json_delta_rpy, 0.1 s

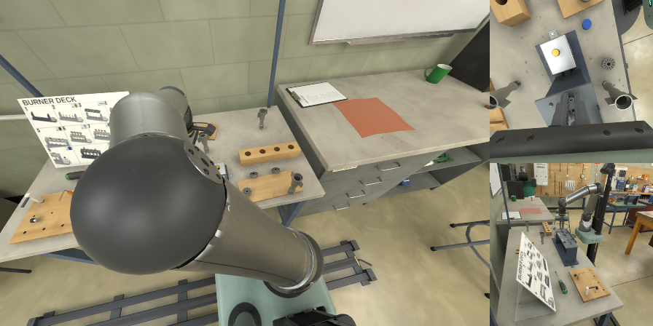R 412 238 169, 0 0 -100, -97 26 0, 8. Base. Camera 5 135 635, 59 -12 -80, -20 -98 0

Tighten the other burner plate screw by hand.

{"arm": {"rotation": {"roll": -0.1, "pitch": 0.1, "yaw": -11.6}, "grip": 0.00}}
